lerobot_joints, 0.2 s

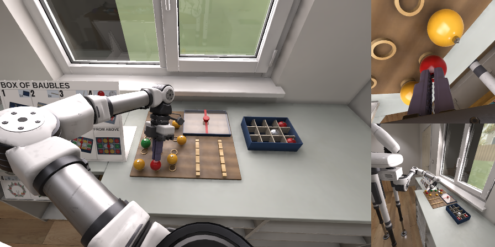R joints -78 107 105 105 60 105 6, 541 215 55, -61 -5 -79, -37 -86 34, 5. Torso joints 546. Base. Head 16 45. Camera 248 22 560, 68 19 -71, 28 -96 0
{"j1.pos": -77.6, "j2.pos": 106.7, "j3.pos": 105.4, "j4.pos": 105.5, "j5.pos": 59.8, "j6.pos": 104.6, "j7.pos": 6.5, "grip.pos": 5, "t1.pos": 545.6, "forward.pos": 0.0, "left.pos": 0.0, "turn_left.pos": 0.0, "pan.pos": 16.0, "tilt.pos": 45.1}

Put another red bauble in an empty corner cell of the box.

{"j1.pos": -77.8, "j2.pos": 106.7, "j3.pos": 105.4, "j4.pos": 105.7, "j5.pos": 59.8, "j6.pos": 104.5, "j7.pos": 6.4, "grip.pos": 6, "t1.pos": 545.4, "forward.pos": -0.1, "left.pos": 0.2, "turn_left.pos": 0.0, "pan.pos": 16.0, "tilt.pos": 45.1}
